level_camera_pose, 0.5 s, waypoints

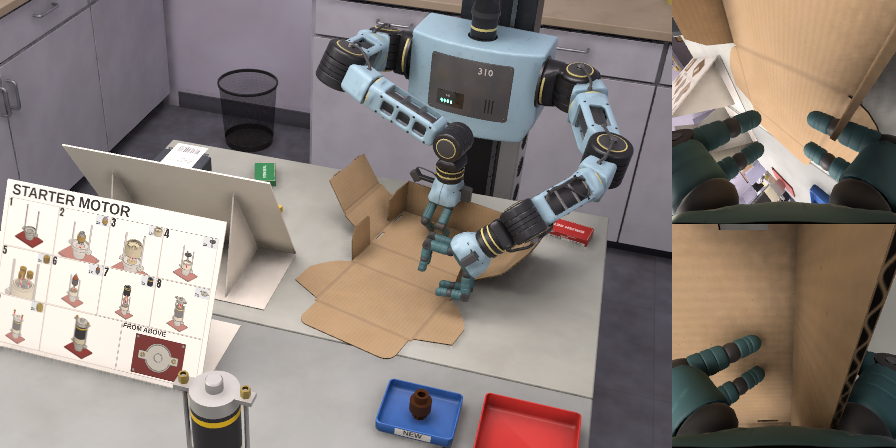R 272 1124 1646, 1 100 2, 53 -2 84, 40, tips 19 -28 112, 19 28 112, -19 28 113, -19 -28 112. L 208 1065 1385, -73 68 7, 61 70 -38, 40, tips 19 28 112, 19 -28 112, -19 -28 112, -19 28 113. Base. Camera 1124, 2 56 83, 100 -3 0
R568781661501600502553498584040t500500500i500500500m500500500r500500500 L552766596427568507561570462040t500500500i500500500m500500500r500500500 B500500500

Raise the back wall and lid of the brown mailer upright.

R568783662503600505553495584044t500496504i500501501m500499500r500494504 L556760603429569516560570462040t500499499m500499500
